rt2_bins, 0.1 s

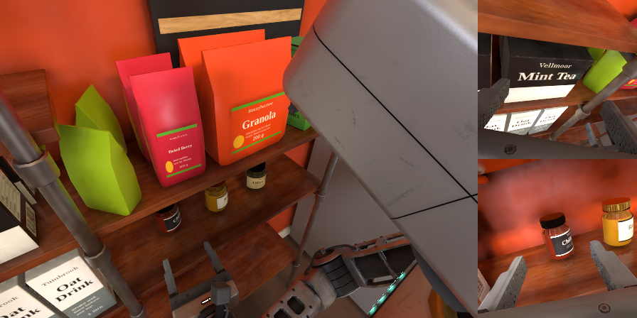R 378 140 102, 99 -12 -7, -12 -99 0, 76. L 358 427 378, 79 -43 -44, -40 -90 17, 110. Camera 122 203 566, 63 -46 -63, -57 -82 2

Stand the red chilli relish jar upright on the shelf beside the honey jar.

0 128 128 128 128 128 128 78 128 128 128 128 128 128 0
